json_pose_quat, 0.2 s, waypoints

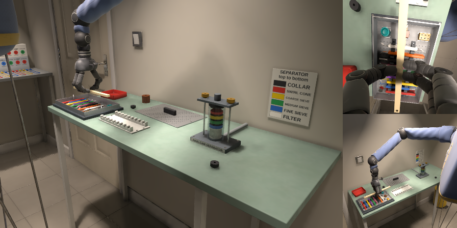R 774 -59 945, 2 -1 -100, -84 55 -2, 11, tips 0 -18 158, 15 16 160, -15 16 160. Base. Camera -481 -652 1267, 94 12 -32, 13 -99 0
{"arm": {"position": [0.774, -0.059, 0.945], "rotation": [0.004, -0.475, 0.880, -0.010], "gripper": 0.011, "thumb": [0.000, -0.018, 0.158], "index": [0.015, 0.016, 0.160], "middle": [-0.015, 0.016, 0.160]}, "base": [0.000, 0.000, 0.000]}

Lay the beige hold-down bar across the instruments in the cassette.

{"arm": {"position": [0.776, -0.055, 0.942], "rotation": [0.006, -0.473, 0.881, -0.010], "gripper": 0.000, "thumb": [0.000, -0.010, 0.154], "index": [0.015, 0.010, 0.157], "middle": [-0.015, 0.009, 0.157]}}
